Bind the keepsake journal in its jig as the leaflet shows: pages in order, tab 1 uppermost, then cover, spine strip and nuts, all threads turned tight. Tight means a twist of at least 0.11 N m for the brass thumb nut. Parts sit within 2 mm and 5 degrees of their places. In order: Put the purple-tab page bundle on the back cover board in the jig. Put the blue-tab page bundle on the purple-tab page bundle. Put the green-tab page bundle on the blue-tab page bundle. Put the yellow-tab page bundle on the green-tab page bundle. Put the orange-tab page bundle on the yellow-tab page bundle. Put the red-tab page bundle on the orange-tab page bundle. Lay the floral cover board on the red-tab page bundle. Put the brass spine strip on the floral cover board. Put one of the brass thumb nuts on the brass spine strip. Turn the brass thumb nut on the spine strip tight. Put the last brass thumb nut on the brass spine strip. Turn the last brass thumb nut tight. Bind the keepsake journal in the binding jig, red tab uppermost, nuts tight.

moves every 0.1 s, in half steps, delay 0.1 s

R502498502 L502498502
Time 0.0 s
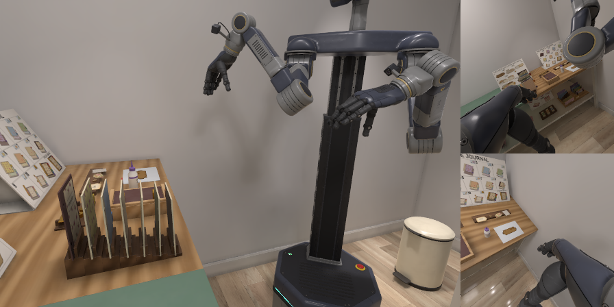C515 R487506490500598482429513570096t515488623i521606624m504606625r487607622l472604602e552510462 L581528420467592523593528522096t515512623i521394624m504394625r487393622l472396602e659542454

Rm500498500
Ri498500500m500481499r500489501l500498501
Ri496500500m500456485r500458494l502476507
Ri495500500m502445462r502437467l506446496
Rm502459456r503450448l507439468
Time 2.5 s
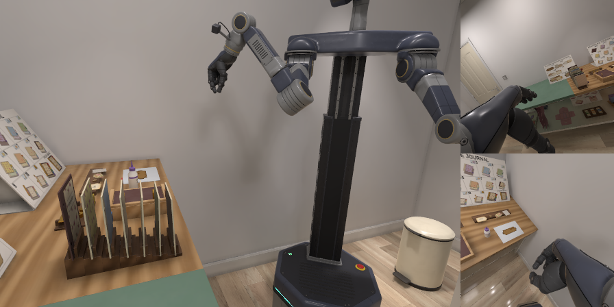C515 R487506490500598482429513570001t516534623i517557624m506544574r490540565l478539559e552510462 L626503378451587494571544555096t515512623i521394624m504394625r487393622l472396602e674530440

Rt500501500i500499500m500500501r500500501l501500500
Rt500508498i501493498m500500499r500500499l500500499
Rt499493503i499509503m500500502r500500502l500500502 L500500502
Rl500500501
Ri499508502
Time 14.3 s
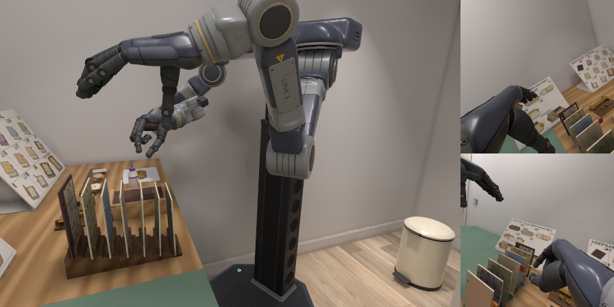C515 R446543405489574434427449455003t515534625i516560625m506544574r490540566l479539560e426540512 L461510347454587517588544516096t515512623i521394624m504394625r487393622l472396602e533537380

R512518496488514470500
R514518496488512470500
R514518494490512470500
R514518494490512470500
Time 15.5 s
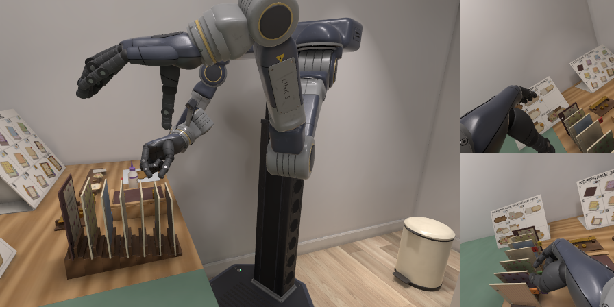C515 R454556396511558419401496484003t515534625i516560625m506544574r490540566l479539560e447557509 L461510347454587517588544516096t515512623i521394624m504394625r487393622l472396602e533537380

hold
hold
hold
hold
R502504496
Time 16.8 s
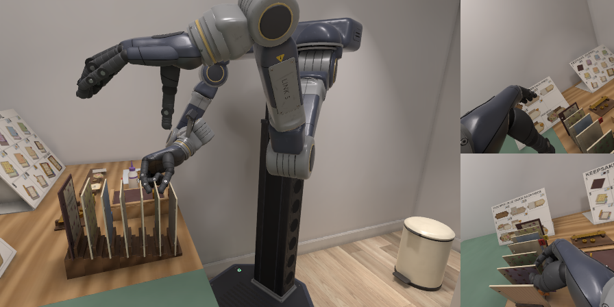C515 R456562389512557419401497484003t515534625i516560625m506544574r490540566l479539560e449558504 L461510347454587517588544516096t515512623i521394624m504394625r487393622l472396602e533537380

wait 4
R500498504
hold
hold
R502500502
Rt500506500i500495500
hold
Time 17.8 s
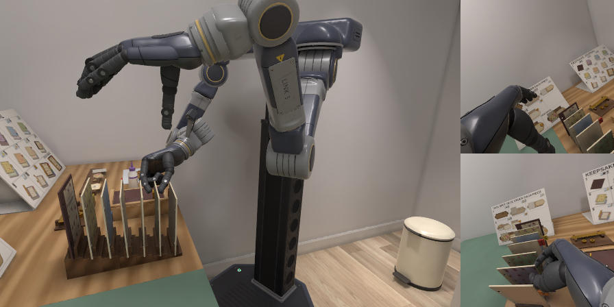C515 R456562390511557419401497484003t515534625i516560625m506544574r490540566l479539560e449558505 L461510347454587517588544516096t515512623i521394624m504394625r487393622l472396602e533537380

Rt500506500i500495500
Rt500505500i501495500
Rt500504500i501495500
Rt501509497i502491497m500500499r500500499l500500499
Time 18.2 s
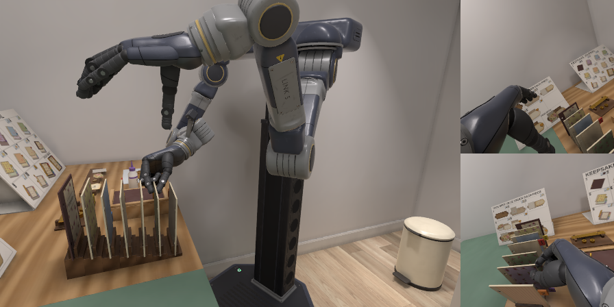C515 R456562390511557419401497484000t515540625i516555626m506544574r490540566l479539560e449558505 L461510347454587517588544516096t515512623i521394624m504394625r487393622l472396602e533537380

Rt502518492i503483492m500500497r500500497l500500497
Rt503525488i504477488l501500497
R500494502500498500500m500500497r500500497
R500488504500496498500i504476489m500500497r500500497l501501498e486492498
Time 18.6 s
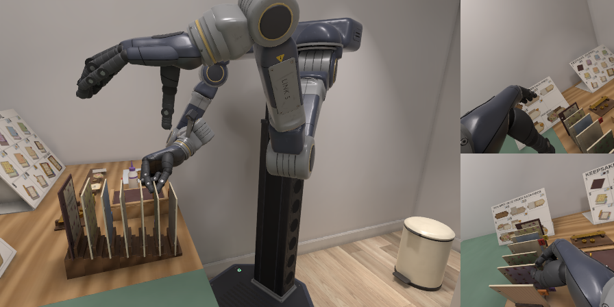C515 R456562389511557419401497484000t515542624i517554625m506544572r490540564l479539557e449558505 L461510346454587517588544516096t515512623i521394624m504394625r487393622l472396602e533537380

R498480508500494496500t503523490m500500497l500500498
R496472512500494496500m500500497r500500497l500500498
R492464520500494496500m500500497r500500497l500500498
R488456534
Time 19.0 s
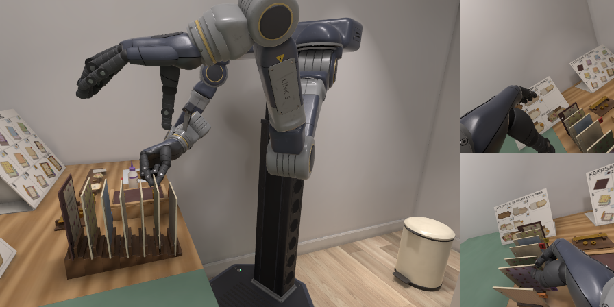C515 R455557391517557420402500480000t515542624i516553626m506544568r491540560l479539554e446556505 L461510346454587517588544516096t515512623i521394624m504394625r487393622l472396602e533537380

R481450552502498498500m500500497r500501497l500501498e480486532
R475450568e478484546
R471454580502500496500m500500497r499501498l500501498e483482564
R467462586502500494500e487478578
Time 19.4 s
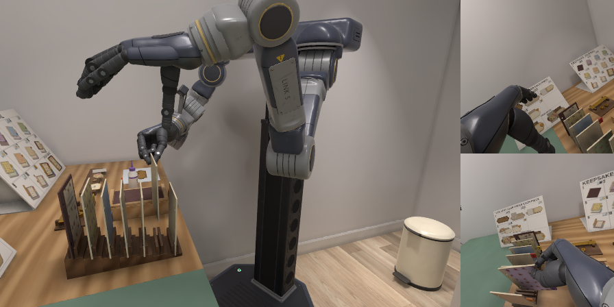C515 R451547403519558420402501478000t515542624i516553626m506544565r491541557l479540552e443554513 L461510346453587517588544516096t515512623i521394624m504394625r487393622l472396602e533537380

R465472582504500490500e487472578
R465482572508502486500m500501499r500502499l500501499e487472564
R467490554512502480500e486474542
R468500534514502472500e480478518
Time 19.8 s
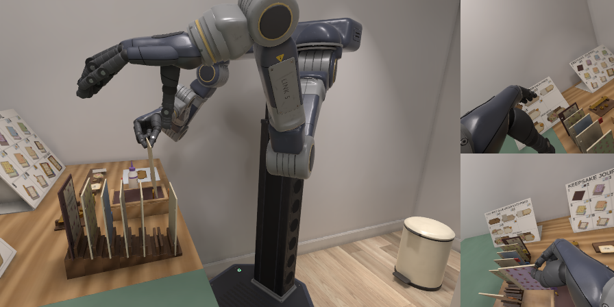C515 R443541420523559423403511480000t515542624i516553626m506545563r490542556l478541551e440549529 L461510347453587517588544516096t515512623i521394624m504394625r487393622l472396602e533537380

R470506522514502468500e478478504
R472506518516504466500
R472506518516504466500
R472508518516502466500
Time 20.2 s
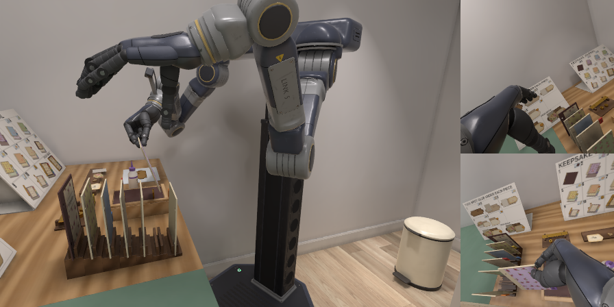C515 R437543425536560429408536485000t515542624i516553626m506545563r490543556l478542550e436544531 L461510347454587517588544516096t515512623i521394624m504394625r487393622l472396602e532537380

R470508518516502468500
R470508518516502468500e476476498
R472510518516504466500e478476498
R472510518516504466500
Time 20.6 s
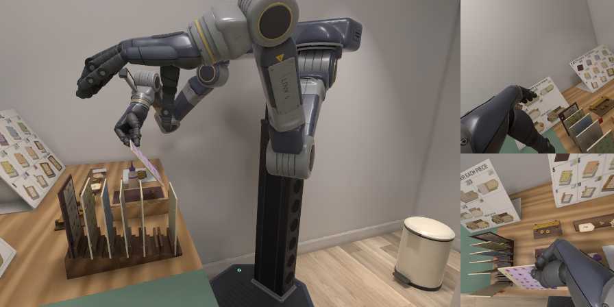C515 R431545429550558436420560492000t515542624i516553626m506545563r490543556l478542550e432540531 L461510347454587517588544516096t515512623i521394624m504394625r487393622l472396602e533537380

R474514516516502468500
R476520514516502468500t505524489
R476528512516504468500
R478536510516504466500
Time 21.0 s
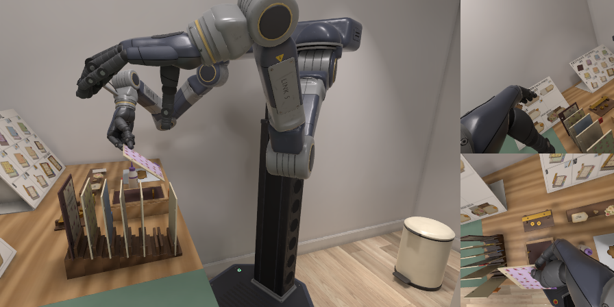C515 R425548432562552441438578503000t515542624i516553626m506545563r490543556l478542550e428537529 L461510347454587517588544516096t515512623i521394624m504394625r487393622l472396602e533537380

R480540508516504466500
R482542508516502468500
R482542508516502468500e488494482
R482542508516504468500e486492480
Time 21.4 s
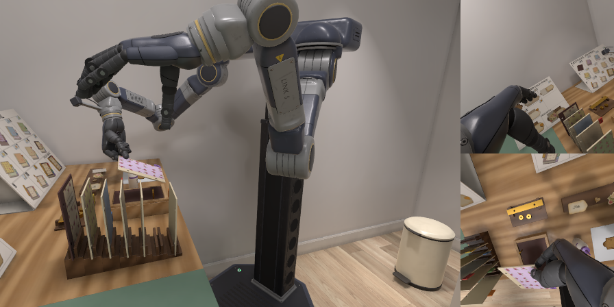C515 R421557434573541445460590514000t515542624i516553626m506545563r490543556l478542550e427537526 L461510347454587517588544516096t515512623i521394624m504394625r487393622l472396602e533537380

R482542508516504468500e488494476
R484542508516504468500e488494470
R486536506514502472500
R488530506512502478500
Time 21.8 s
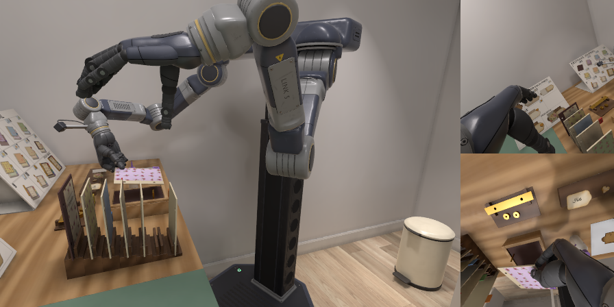C515 R417566435580529447484595527000t515542624i516553626m506545563r490543556l478542550e424536521 L461510347454587517588544516096t515512623i521394624m504394625r487393622l472396602e533537380

R492520504508502486500
R498510502504502492500
hold
hold
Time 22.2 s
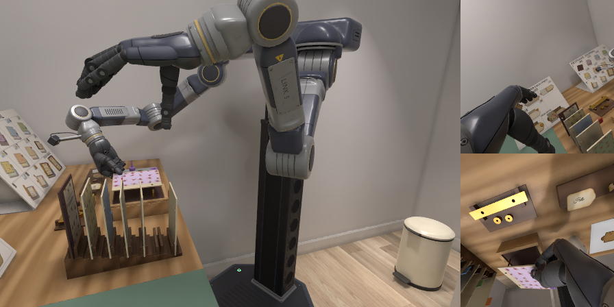C515 R415570436582523448494595531000t515542624i516553626m506545563r490543556l478542550e423535517 L461510347454587517588544516096t515512623i521394624m504394625r487393622l472396602e533537380

hold
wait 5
R504502500
R504506500
R504508500
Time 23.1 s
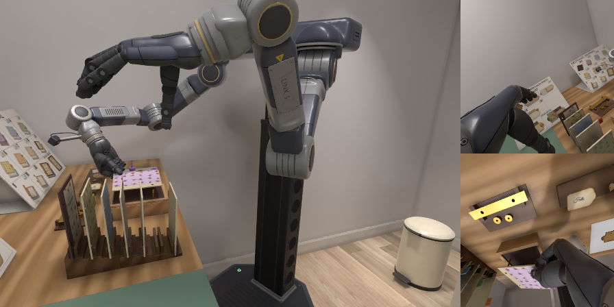C515 R416570436582523448493595532000t515542624i516553626m506545563r490543556l478542550e423535517 L461510347454587517588544516096t515512623i521394624m504394625r487393622l472396602e533537380

R504508502
R504506502
R502506500
R502506500
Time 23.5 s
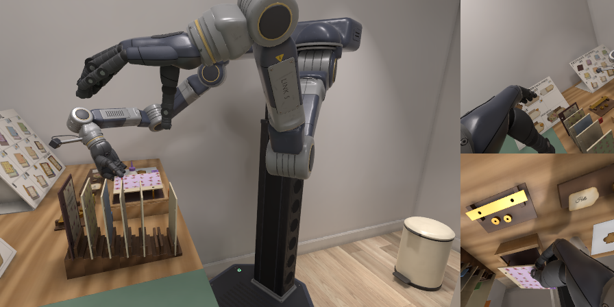C515 R416572436582523448493595532000t515542624i516553626m506545563r490543556l478542550e424536517 L461510347454587517588544516096t515512623i521394624m504394625r487393622l472396602e533537380

R502508500
R502508502502500500500
R502506500504500502500
R502506500508500504500
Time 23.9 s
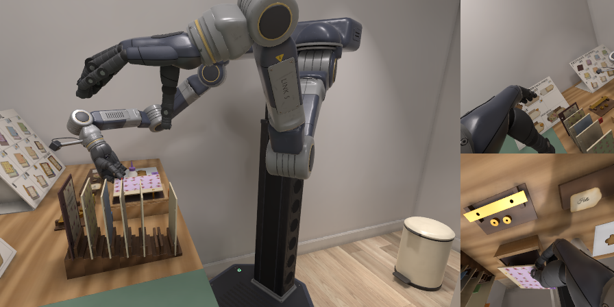C515 R416574436582523448493595532000t515542624i516553626m506545563r490543556l478542550e424536516 L461510347454587517588544516096t515512623i521394624m504394625r487393622l472396602e533537380

R502504498510500504500
R504502498510500504500t506523489
R504502498508500504500
R502500500504500502500
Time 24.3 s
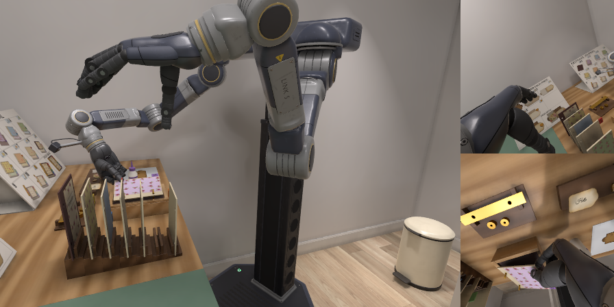C515 R416575435581529449491592538000t515542624i516553626m506545563r490543556l478542550e423535515 L461510347454587517588544516096t515512623i521394624m504394625r487393622l472396602e533537380

hold
hold
hold
Rt502512496i502488495
Rt500501500i500499500
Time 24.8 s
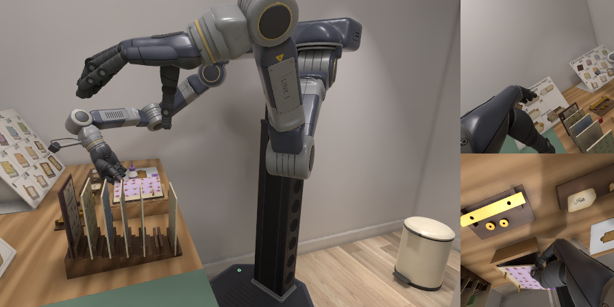C515 R416575435581531450490591540000t516541624i516553626m506545563r490543556l478542550e423535515 L461510347454587517588544516096t515512623i521394624m504394625r487393622l472396602e533537380

Rt500499500i500501500
Rt501498500i500503500
Rt501497499i500503499
Rt500494499i499506499m500500502r500499502l500499501
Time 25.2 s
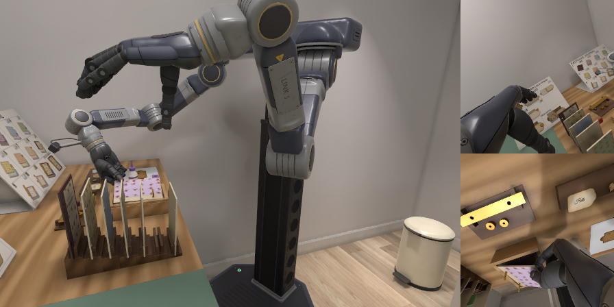C515 R416575435581531450490591540000t515538625i516556626m506545563r490543556l478542550e423535515 L461510347454587517588544516096t515512623i521394624m504394625r487393622l472396602e533537380

Rt500495500m500497504r500497503l501498505
Rm500500505r500498506l500499504
R500500502i500501501m500498505r500499504l501498504
R496498506t500499500m500500507l500499504
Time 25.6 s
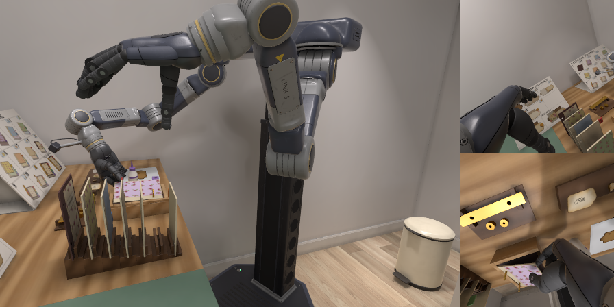C515 R416575435581531450490591540004t515533624i515561625m506544567r490540560l478540554e423535515 L461510347454587517588544516096t515512623i521394624m504394625r487393622l472396602e533537380

R490496510r500500502l501499504
R484496512m500501504r500500502
R482496512r500500502
R484496512r500500502l500500501
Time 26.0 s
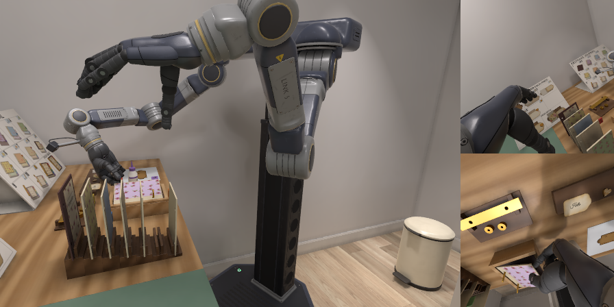C515 R413575437581531450490591540005t515533624i516561626m506543573r490540563l479539559e422534515 L461510347454587517588544516096t515512623i521394624m504394625r487393622l472396602e533537380

R486496512r500500502
R488498510r500500502
R492498508
Re494490500
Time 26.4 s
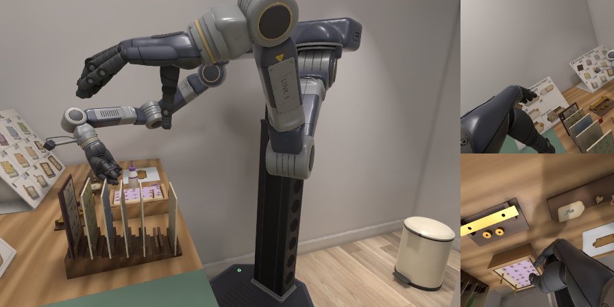C515 R410575439581531450490591540005t515533624i516561626m506544574r490540565l479539559e421533515 L461510347454587517588544516096t515512623i521394624m504394625r487393622l472396602e533537380

hold
hold
hold
R504480498496498508500t500502500i500496499
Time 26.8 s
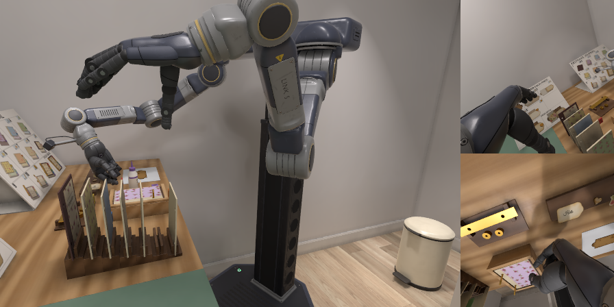C515 R409575439581531450490591540005t515533624i516561626m506544574r490540566l479539559e421532515 L461510347454587517588544516096t515512623i521394624m504394625r487393622l472396602e533537380

R504460496490498518500t500507498i501491497m500500499r500500499l500501499
R506448494484496524500t500502500i500497499m500500501r499500500l501500500
R508444488476492528500i500503501r500500501
R512450478468488532500m500500501r500500501l500500501
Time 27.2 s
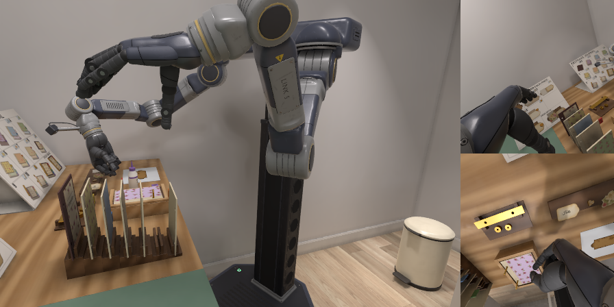C515 R410567438578537449476592531000t515536624i516555624m506544574r490540565l479539559e421532519 L461510347454587517588544516096t515512623i521394624m504394625r487393622l472396602e533537380

R514460470464486534500e512512522
R516466464462486534500t500499500
R518468462460484536500
R518468464460484536500
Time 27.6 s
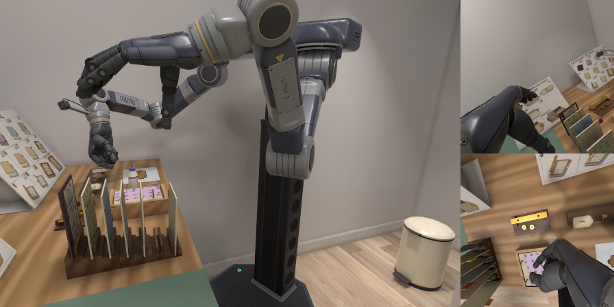C515 R413558431573542446451587502002t515535624i516559626m506544575r490540566l478539560e424534524 L461510347454587517588544516096t515512623i521394624m504394625r487393622l472396602e533538380

R518470464460486534500
R516470464460486534500e528528506
R518470462462486536500e526526504
R522474454466492536500e524526494
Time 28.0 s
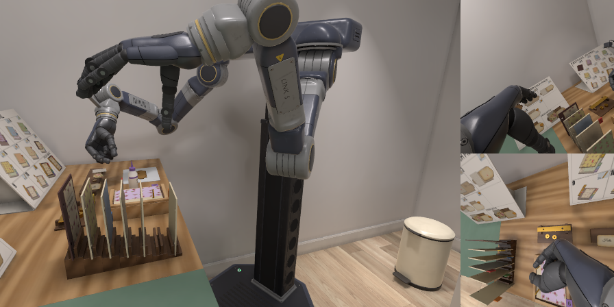C515 R416552422568544441432567471002t515534624i516559626m506544575r490540566l478539560e430541526 L461510347454587517588544516096t515512623i521394624m504394625r487393622l472396602e533537380

R527480444472500538500
R533484432482508540500
R539488424488516542500
R541492420490518540500
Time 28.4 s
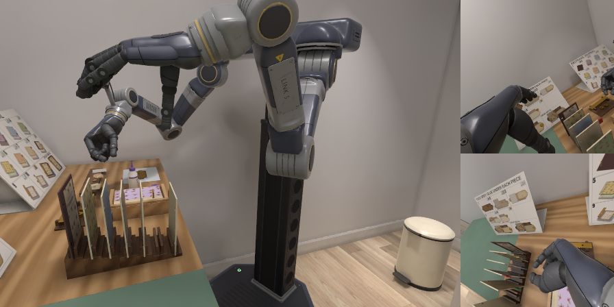C515 R421548408553551433416538462002t515534624i516559626m506544575r490540566l478539560e434546523 L461510347454587517588544516096t515512623i521394624m504394625r487393622l472396602e533537380

R539494422490518536500
R535502430492516528500e511514440
R529510442494512520500e509510450
R520516458e506506464
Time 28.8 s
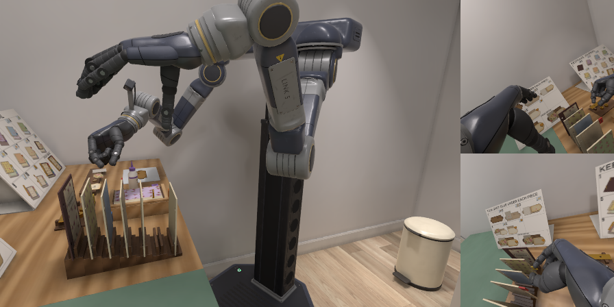C515 R428548392532557424405513471002t515534624i516559626m506544575r490540566l478539560e436550511 L461510346454587517588544516096t515512623i521394624m504394625r487393622l472396602e533537380

R512516474498502504500e504504476
R506510488500502502500
hold
hold
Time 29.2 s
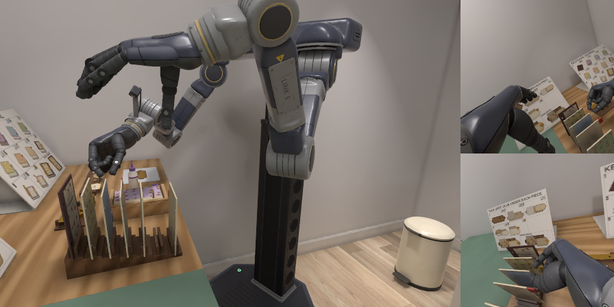C515 R430551386528557423404510472002t515534624i516559626m506544575r490540566l478539560e437551506 L461510347454587517588544516096t515512623i521394624m504394625r487393622l472396602e533538380

R500500502
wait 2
R502502498
R504506492
R506508488
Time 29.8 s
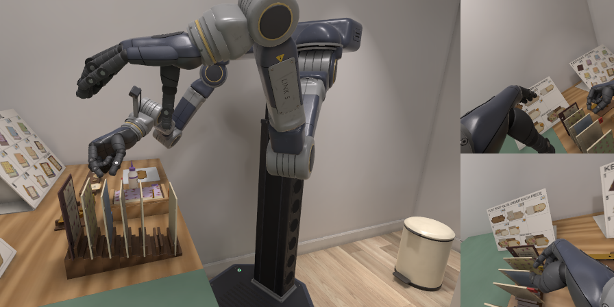C515 R430551386528557423404510473002t515534624i516559626m506544575r490540566l478539560e437551505 L461510347454587517588544516096t515512623i521394624m504394625r487393622l472396602e533537380

R508510486
R508512486
R506510486
R506508488
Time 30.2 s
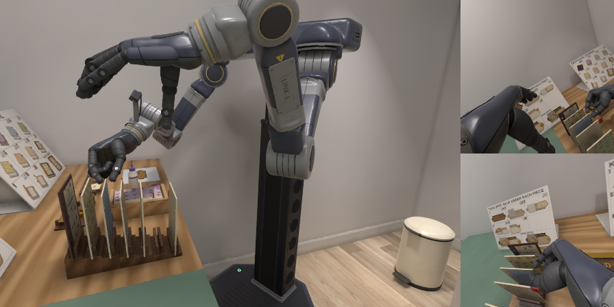C515 R431554383528558423404510473002t515534624i516559626m506544575r490540566l478539560e438551503 L461510347454587517588544516096t515512623i521394624m504394625r487393622l472396602e533537380

R504508492
R504504496
hold
hold
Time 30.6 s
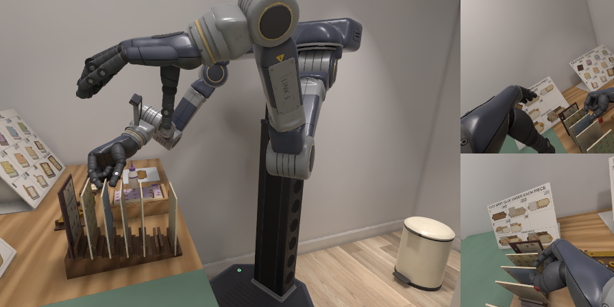C515 R432556381528558423404510473002t515534624i516559626m506544575r490540566l478539560e438551501 L461510347454587517588544516096t515512623i521394624m504394625r487393622l472396602e532537380

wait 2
Rt500503500i500495500
Rt500504500
Rt500504500i501494500
Rt500504500i501494499
Rt500504500
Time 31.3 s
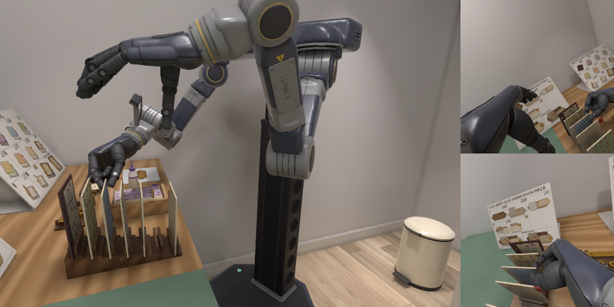C515 R432556380528558423404510473000t515537624i516555626m506544575r490540566l478539560e438551501 L461510347454587517588544516096t515512623i521394624m504394625r487393622l472396602e533537380

Rt500503499i500495498
Rt501512495i502487495m500500497r500500498l501500498
Rt502520491i504479490r500500497l501500497
Rt503523490i505477489m500500497r500500497
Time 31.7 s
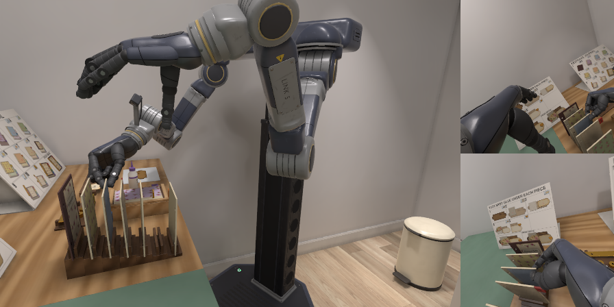C515 R432556380528558423404510473000t515539624i517552625m506544573r490540565l479539559e438551501 L461510347454587517588544516096t515512623i521394624m504394625r487393622l472396602e532537380

R502492504500502502500m500500497r500500497l501500497
R500484506498504502500m500500497r500500497
R500476508498506504500m500500497r500500497l501500498
R500470514500506504500m500500497r500500497l500500498e492492496
